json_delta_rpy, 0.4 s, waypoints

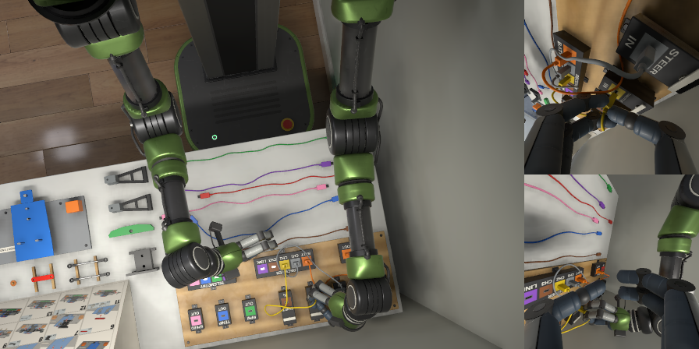R 525 -7 155, -12 90 -43, -29 38 88, 14, tips 0 -16 129, 12 15 131, -12 15 130. L 686 70 63, -16 -53 -83, 88 30 -36, 0, tips 0 4 127, 12 -12 134, -12 1 127. Base. Camera 461 -22 1401, -7 2 -100, 18 98 0

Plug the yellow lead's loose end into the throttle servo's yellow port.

{"right": {"position": {"x": 0.2, "y": 0.0, "z": -0.2}, "thumb": {"thumb_x": 0.0, "thumb_y": -0.2, "thumb_z": 0.1}, "index": {"index_x": 0.0, "index_y": 0.2, "index_z": -0.4}, "middle": {"middle_x": 0.0, "middle_y": 0.3, "middle_z": 0.1}}, "left": {"position": {"x": 0.1, "y": -2.2, "z": -3.3}, "thumb": {"thumb_x": 0.0, "thumb_y": -15.1, "thumb_z": -12.1}, "index": {"index_x": 0.0, "index_y": 21.9, "index_z": -15.0}, "middle": {"middle_x": 0.0, "middle_y": 9.0, "middle_z": -6.1}}}
